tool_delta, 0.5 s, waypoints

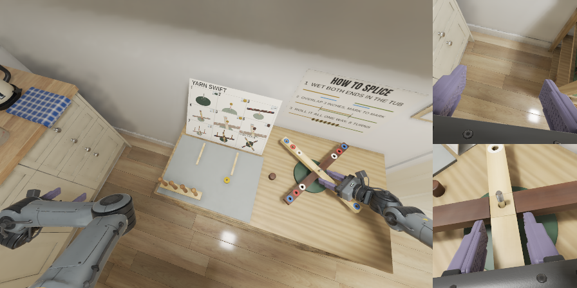R 489 806 215, -49 62 61, 78 0 63, 48. L -593 763 132, 3 74 67, 97 13 -18, 94. Camera 889, 0 90 43, 100 0 0

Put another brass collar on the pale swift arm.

R527492475500500500500 L500500500
